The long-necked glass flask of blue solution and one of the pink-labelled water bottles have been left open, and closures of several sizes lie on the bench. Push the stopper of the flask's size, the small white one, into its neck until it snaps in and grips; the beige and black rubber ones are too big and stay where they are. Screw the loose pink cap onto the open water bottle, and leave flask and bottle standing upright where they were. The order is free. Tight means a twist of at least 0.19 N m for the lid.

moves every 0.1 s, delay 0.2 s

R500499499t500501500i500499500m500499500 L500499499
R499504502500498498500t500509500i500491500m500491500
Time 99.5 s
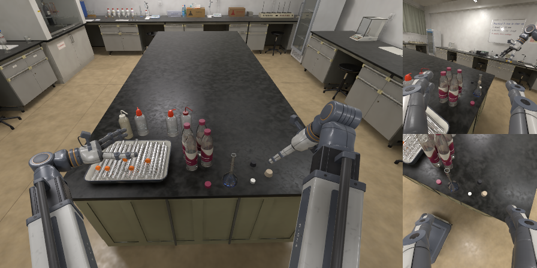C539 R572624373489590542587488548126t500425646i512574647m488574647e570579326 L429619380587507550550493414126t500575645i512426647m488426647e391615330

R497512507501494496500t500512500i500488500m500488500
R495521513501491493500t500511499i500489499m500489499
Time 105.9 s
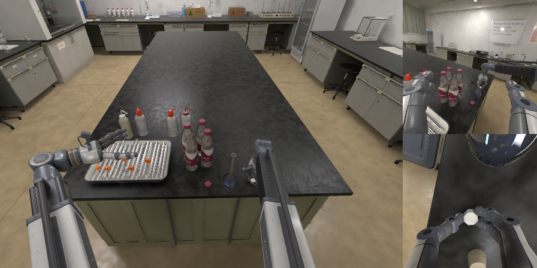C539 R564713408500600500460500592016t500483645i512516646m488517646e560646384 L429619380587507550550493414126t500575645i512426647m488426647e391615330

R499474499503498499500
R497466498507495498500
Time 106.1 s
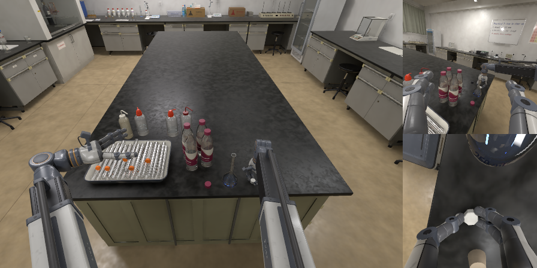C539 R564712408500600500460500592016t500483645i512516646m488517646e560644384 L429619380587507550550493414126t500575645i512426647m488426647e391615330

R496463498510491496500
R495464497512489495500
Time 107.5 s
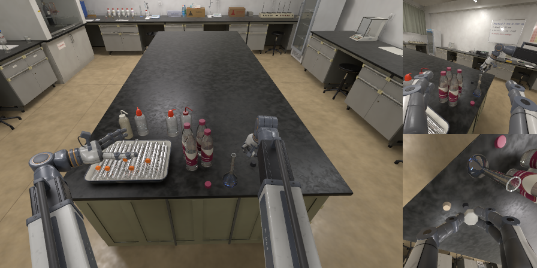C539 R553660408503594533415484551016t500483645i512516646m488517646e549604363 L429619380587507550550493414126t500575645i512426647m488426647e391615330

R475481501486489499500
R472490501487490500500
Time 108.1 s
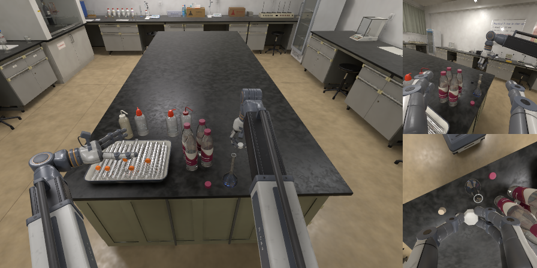C539 R536648408500600504405499531016t500483645i512516646m488517646e536591381 L429619380587507550550493414126t500575645i512426647m488426647e391615330

hold
R500499499
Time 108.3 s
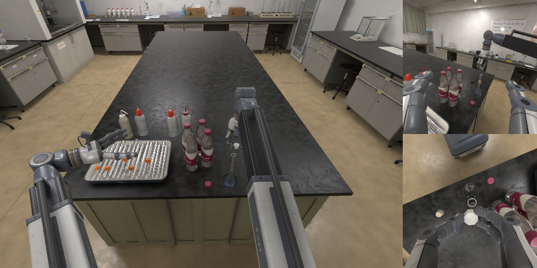C539 R534649408500600501404500529016t500483645i512516646m488517646e535592383 L429619380587507550550493414126t500575645i512426647m488426647e392615330

hold
hold
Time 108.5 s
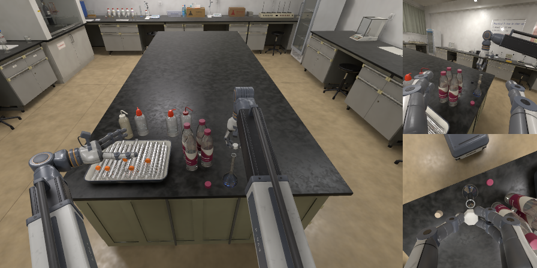C539 R533649408500600500404500529016t500483645i512516646m488517646e534592383 L429619380587507550550493414126t500575645i512426647m488426647e391615330

hold
R500499499
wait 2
R500498499
R500499499
R499506496500500501500
R499514492500500502500
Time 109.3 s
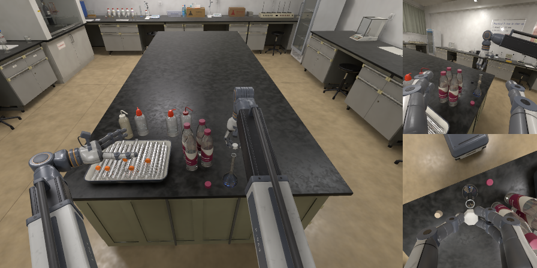C539 R533649408500600500404500529016t500483645i512516646m488517646e534592383 L429619380587507550550493414126t500575645i512426647m488426647e391615330

R500515493501500502500
R500513495
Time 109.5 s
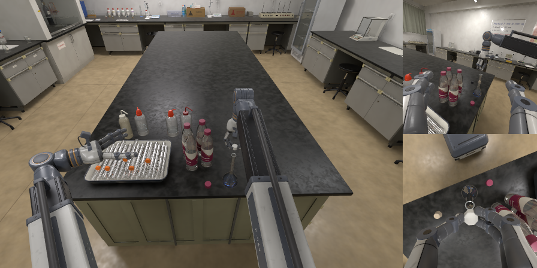C539 R533651407499600500404499529016t500483645i512516646m488517646e534593383 L429619380587507550550493414126t500575645i512426647m488426647e391615330

R500510497
R500509498
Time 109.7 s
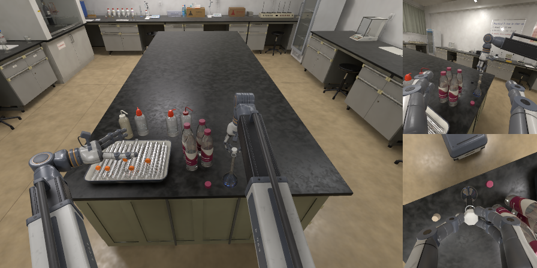C539 R533655406498600501404498529016t500483645i512516646m488517646e535597380 L429619380587507550550493414126t500575645i512426647m488426647e391615330

R500507499
R500506499
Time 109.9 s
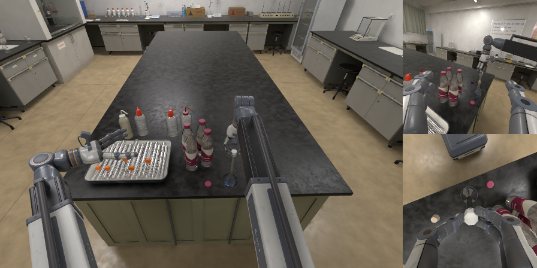C539 R533657406498600501404498529016t500483645i512516646m488517646e535599380 L429619380587507550550493414126t500575645i512426647m488426647e391615330

R500504499
R500505499
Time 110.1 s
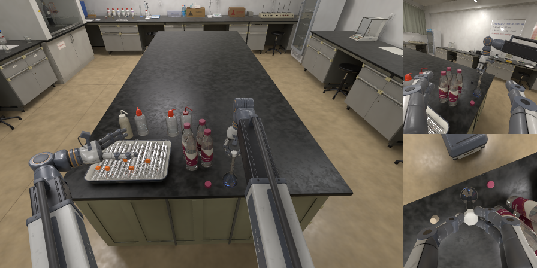C539 R533658406498600501404498529016t500483645i512516646m488517646e535600380 L429619380587507550550493414126t500575645i512426647m488426647e391615330

R500506500
R500507500
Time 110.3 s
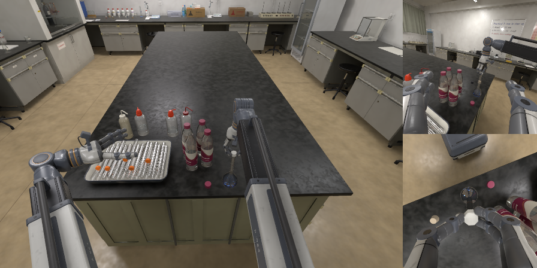C539 R533659406498600501404498529016t500483645i512516646m488517646e535600380 L429619380587507550550493414126t500575645i512426647m488426647e391615330

Rt500520491i500483493m500481492
R500506499
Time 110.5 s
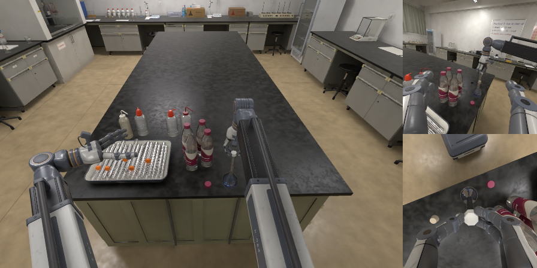C539 R533659406498600501404498529016t500483644i512516646m488517646e535600380 L429619380587507550550493414126t500575645i512426647m488426647e391616330

R500502499t500521491i500484494m500483494
R500499499
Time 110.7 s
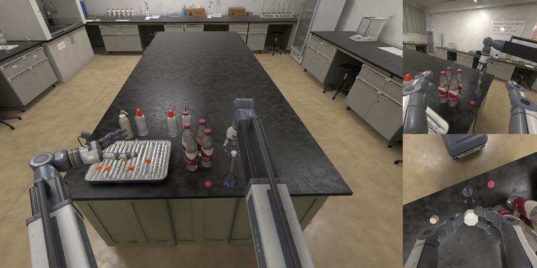C539 R535659407498600501404498528016t500483644i512515646m488517646e538601382 L431619381586507550551493414126t500575645i512426647m488426647e395616331

R500497499
R500495499
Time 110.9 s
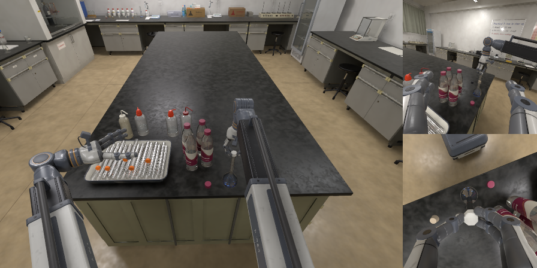C539 R533658406498600501404498529016t500483645i512516646m488517646e535600380 L429619380587507550550493414126t500575645i512426647m488426647e391616330

R500495499
R500495499
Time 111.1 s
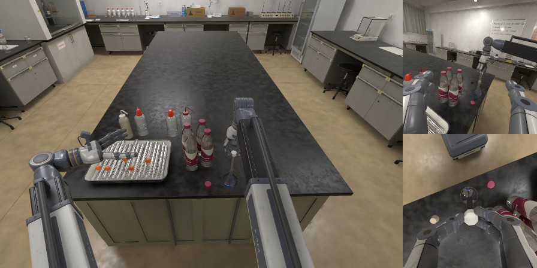C539 R533658406498600501404498529016t500483645i512516646m488517647e535600380 L429619380587507550550493414126t500575645i512426647m488426647e391615330

R501496499
hold
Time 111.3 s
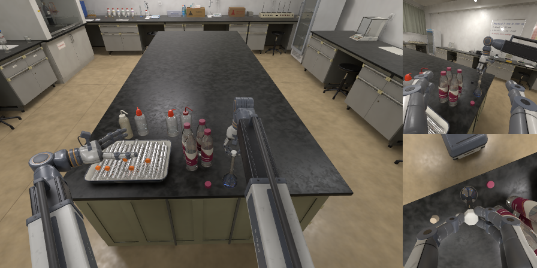C539 R533658406498600501404498529016t500483645i512516646m488517647e535599380 L429619380587507550550493414126t500575645i512426647m488426647e391615330

hold
hold
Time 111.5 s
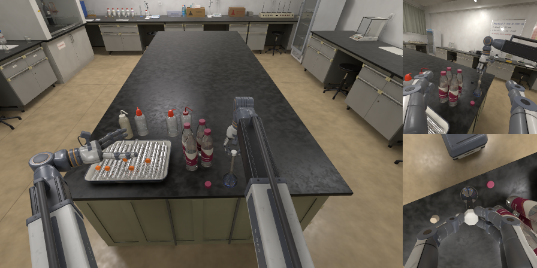C539 R533657406498600501404498529016t500483645i512516646m488517647e535599380 L429619380587507550550493414126t500575645i512426647m488426647e391615330

hold
hold
